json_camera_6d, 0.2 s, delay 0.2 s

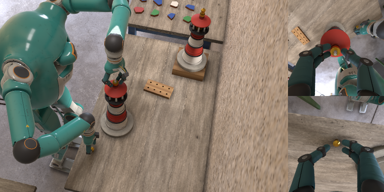R -252 240 1600, -5 58 81, 5 -81 58, 30, tips 0 -24 145, 12 23 146, -12 23 147. L -124 -60 1444, -5 59 81, -80 46 -38, 26, tips 0 22 145, 12 -21 147, -12 -21 147. Base. Camera 1504, 4 -58 -82
{"right": {"position": [-0.252, 0.240, 1.600], "rotation": [-0.997, -0.072, -0.006, 0.055, -0.812, 0.581], "gripper": 0.030, "thumb": [0.000, -0.024, 0.145], "index": [0.012, 0.023, 0.146], "middle": [-0.012, 0.023, 0.147]}, "left": {"position": [-0.124, -0.060, 1.444], "rotation": [0.594, 0.669, -0.447, -0.803, 0.456, -0.385], "gripper": 0.026, "thumb": [0.000, 0.022, 0.145], "index": [0.012, -0.021, 0.147], "middle": [-0.012, -0.021, 0.147]}, "base": [0.000, 0.000, 0.000]}

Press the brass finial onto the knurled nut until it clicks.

{"right": {"position": [-0.252, 0.240, 1.600], "rotation": [-0.997, -0.071, -0.006, 0.055, -0.812, 0.581], "gripper": 0.029, "thumb": [0.000, -0.024, 0.145], "index": [0.012, 0.023, 0.146], "middle": [-0.012, 0.023, 0.147]}, "left": {"position": [-0.122, -0.059, 1.444], "rotation": [0.998, 0.067, 0.024, -0.040, 0.806, -0.591], "gripper": 0.026, "thumb": [0.000, 0.021, 0.145], "index": [0.012, -0.021, 0.147], "middle": [-0.012, -0.021, 0.147]}, "base": [0.000, 0.000, 0.000]}
